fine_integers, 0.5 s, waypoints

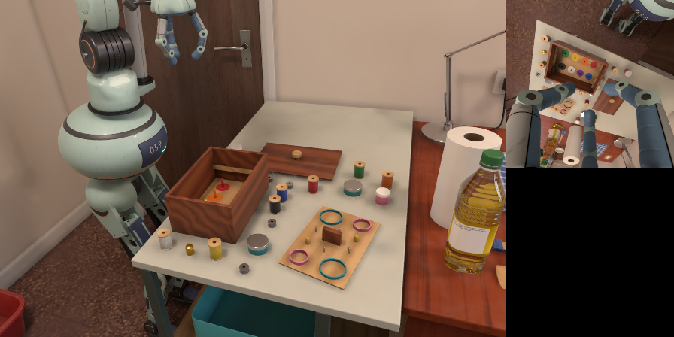R 315 -144 1191, 0 0 -100, 14 99 0, 46, tips 0 -31 147, 27 15 146, -27 15 146. Base. Camera 794 -931 1426, -33 79 -52, 94 34 -7
31539,-14437,119054,2181,31298,39,4615,0,-3117,14661,2695,1540,14620,-2692,1540,14620,0,0,0

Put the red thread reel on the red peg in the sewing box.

39841,-11676,109700,11154,30412,754,4645,0,-3087,14615,2722,1565,14629,-2719,1564,14629,-56,1,0
